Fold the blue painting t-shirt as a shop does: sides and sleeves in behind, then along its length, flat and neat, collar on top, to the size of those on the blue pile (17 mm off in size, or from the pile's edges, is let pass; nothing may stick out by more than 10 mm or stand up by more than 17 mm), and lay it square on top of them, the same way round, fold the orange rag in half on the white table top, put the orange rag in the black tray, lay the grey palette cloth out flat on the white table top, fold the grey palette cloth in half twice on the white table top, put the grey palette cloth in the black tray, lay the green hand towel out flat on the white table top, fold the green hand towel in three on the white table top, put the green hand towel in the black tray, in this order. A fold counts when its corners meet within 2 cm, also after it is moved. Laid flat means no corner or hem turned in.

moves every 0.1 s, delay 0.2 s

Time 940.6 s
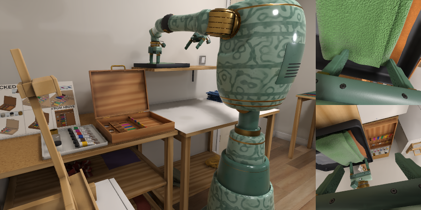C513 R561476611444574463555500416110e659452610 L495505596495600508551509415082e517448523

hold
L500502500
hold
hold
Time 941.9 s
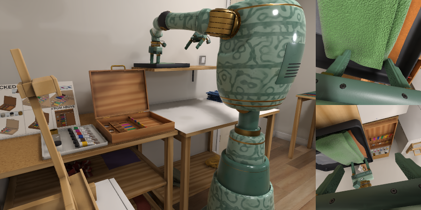C513 R561476611444574463555500416110e659452610 L495505596494599512551513415073e513446519

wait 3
L499502501499500500508
hold
L500502501499500500500
L499503501499500500500
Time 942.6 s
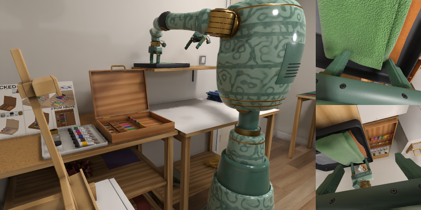C513 R561476611444574463555500416110e659452610 L495505596494599511551512415081e513446519

L499502501499500500500
L500502501
hold
hold
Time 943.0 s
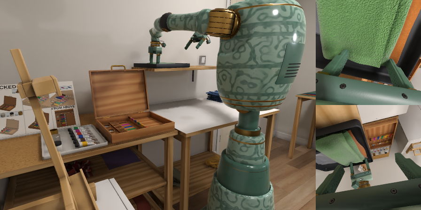C513 R561476611444574463555500416110e659452610 L495505596495599509551510415081e515447521

L500499500501500500500
L500497500502500501500
L500494500
L500492499502500502500
L501490499503499502500
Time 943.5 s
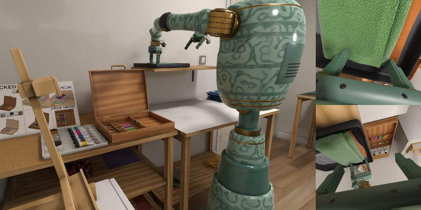C513 R561476611444574463555500416110e659452610 L495505596494599510551512415081e514446520

L501489499
L500493499501500500500
hold
hold
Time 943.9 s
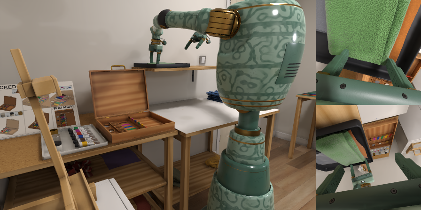C513 R561476611444574463555500416110e659452610 L495501596492599513552515416081e513443518

hold
L502498497501500501460
L504497494502500502460
L504496493503500502475
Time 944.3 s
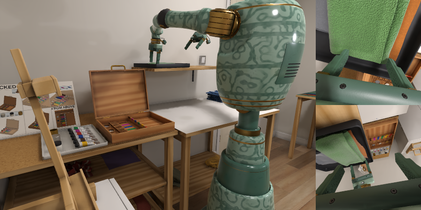C513 R561476611444574463555500416110e659452610 L495500596492599514551516416080e512443518

L504496493503500501500
L504496493503500501500
L504497493502500501500
hold
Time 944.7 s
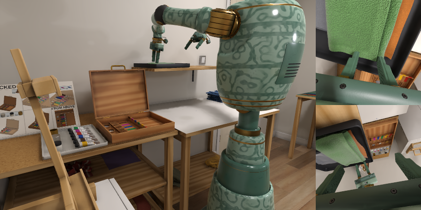C513 R561476611444574463555500416110e659452610 L497499593489598518551521416040e509440512

L501499498
L500500499500500500500
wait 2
L501503500
L501507500
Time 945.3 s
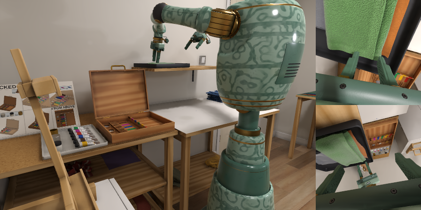C513 R561476611444574463555500416110e659452610 L497498592489597519551522417040e507438509

L500509500
L500508500
L500506500
L500505499e501499501
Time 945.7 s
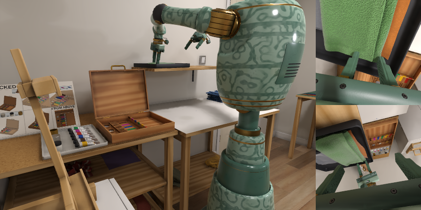C513 R561476611444574463555500416110e659452610 L497501592489598519551522417040e506439510

L500505500
L500505500
L500505500
L500505500499500500500
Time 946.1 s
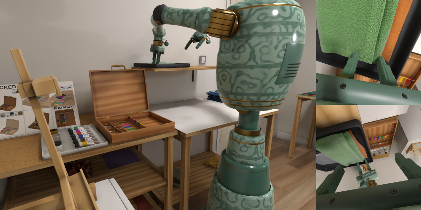C513 R561476611444574463555500416110e659452610 L497504592489597519551522417040e507440510

hold
hold
hold
L501502499501500500497
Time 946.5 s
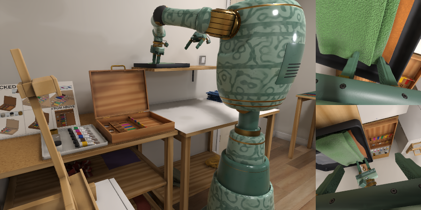C513 R561476611444574463555500416110e659452610 L497505592489598518551522417040e507441511

hold
L501502498502500501497
hold
hold
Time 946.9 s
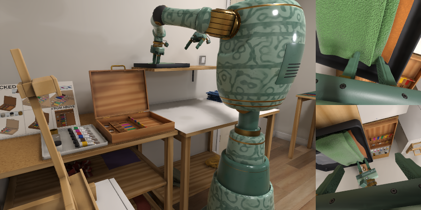C513 R561476611444574463555500416110e659452610 L497505592489597520551523417034e506441510

hold
L501502498502500502497
L501502498504500503500
L501502498504501502500
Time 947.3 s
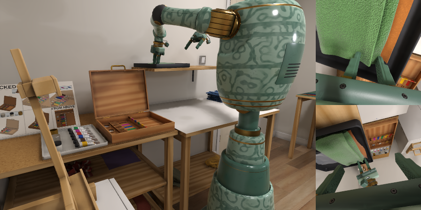C513 R561476611444574463555500416110e659452610 L498505592488597521551524417031e506440509

L501503498502500501500
L501503498501500501500
hold
L500503499
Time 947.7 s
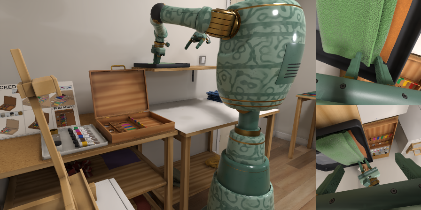C513 R561476611444574463555500416110e659452610 L498505592485595526550530419030e504439506

hold
hold
L500500499
L500498499
L500497499
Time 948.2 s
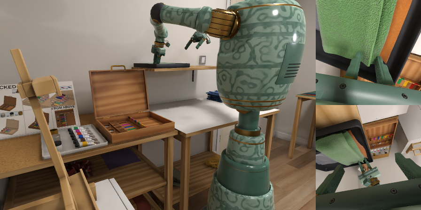C513 R561476611444574463555500416110e659452610 L498505591484595526549531419030e504439506

L500495499
L501494498
L501492498
L501491498
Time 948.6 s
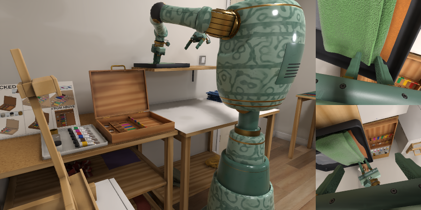C513 R561476611444574463555500416110e659452610 L498503591484595526549530418030e504438506

L502489497
L502487497
L502485496
L503485496
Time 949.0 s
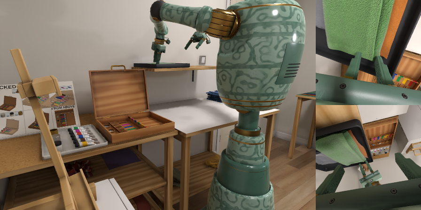C513 R561476611444574463555500416110e659452610 L498499590484595526549530418030e504436505

L503486496
L502492497
hold
L500500500
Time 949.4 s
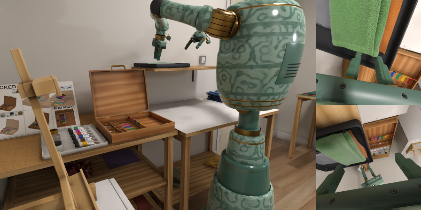C513 R561476611444574463555500416110e659452610 L499493589484595526549530418030e504433503

hold
L500498498500500500540
L498491491502501501540
L496482484505502502540e491487476
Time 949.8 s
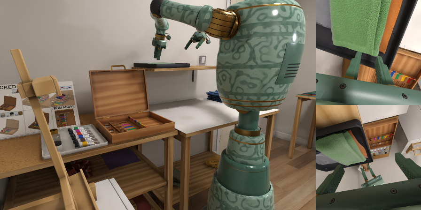C513 R561476611444574463555500416110e659452610 L499493589484595526549530418030e504433503

L494478480506503503540
L494478479505503503540
L495479480505503503500
L495478482505503502500
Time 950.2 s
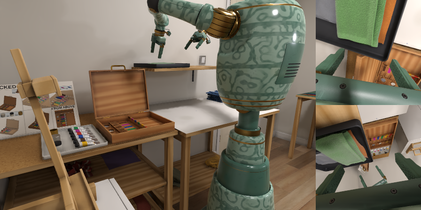C513 R561476611444574463555500416110e659452610 L497486582482593533545537419110e501429494

L494478481505503502500
L495480481505503503500
L497487488
hold
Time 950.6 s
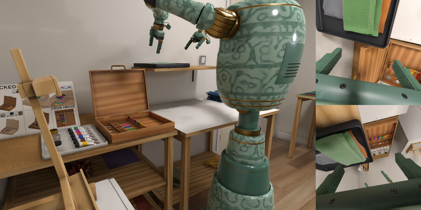C513 R561476611444574463555500416110e659452610 L495477574480589541540545420110e497426482

hold
hold
hold
hold
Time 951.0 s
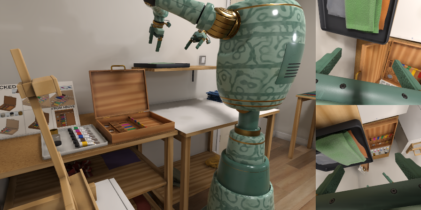C513 R561476611444574463555500416110e659452610 L495475573479588542539547421110e496426477

hold
hold
hold
hold
hold
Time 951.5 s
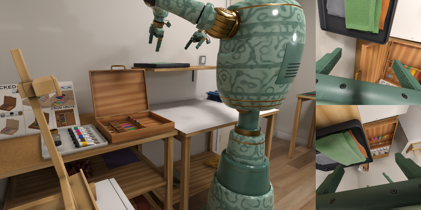C513 R561476611444574463555500416110e659452610 L494475572479588542539547421110e496426478

hold
hold
hold
hold
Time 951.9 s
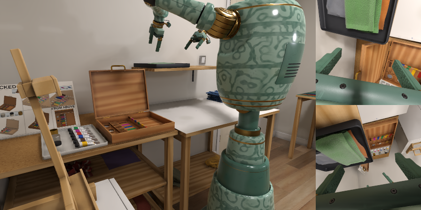C513 R561476611444574463555500416110e659452610 L494475572479588542539547421110e496426478

hold
hold
hold
hold
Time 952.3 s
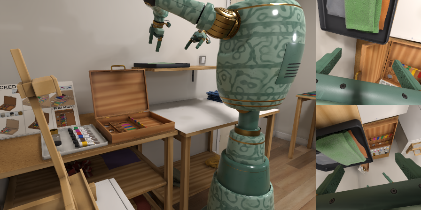C513 R561476611444574463555500416110e659452610 L494475572479588542539547421110e496426478

done
